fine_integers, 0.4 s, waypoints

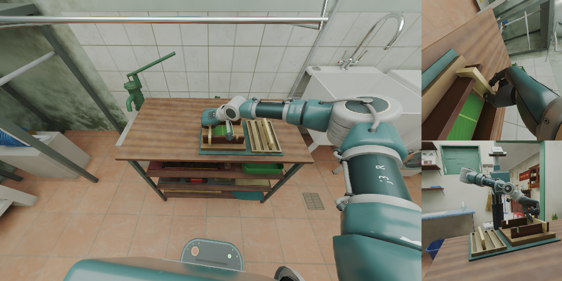R 628 67 84, 48 0 -88, -5 100 -2, 0, tips 22 37 125, 23 59 123, 5 34 76, -9 33 68, -19 34 61. Base. Camera 130 6 594, 62 7 -78, 11 -99 0
62840,6710,8388,-683,26363,-107,0,2153,3678,12505,2336,5859,12343,524,3427,7564,-885,3280,6775,-1935,3422,6052,0,0,0

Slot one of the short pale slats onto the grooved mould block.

62863,6693,7287,-705,26453,-182,29,2271,4999,12055,2166,4847,11939,523,3426,7553,-901,3282,6769,-1906,3416,6072,1,-59,0
